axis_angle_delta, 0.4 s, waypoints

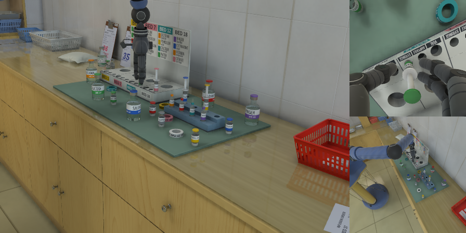R 510 -744 94, 3 0 -100, 95 31 3, 42, tips 0 -33 177, 15 31 178, -15 31 178. Base. Camera -1157 -1157 544, 93 14 -34, 17 -99 4

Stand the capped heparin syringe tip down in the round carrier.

position: -0.1 -0.1 8.0; rotation: 0.12 0.18 -0.98 0.5; gripper: 4.8; thumb: 0.0 -0.3 0.0; index: 0.0 0.3 0.0; middle: 0.0 0.4 0.0
base: 0.0 0.0 0.0
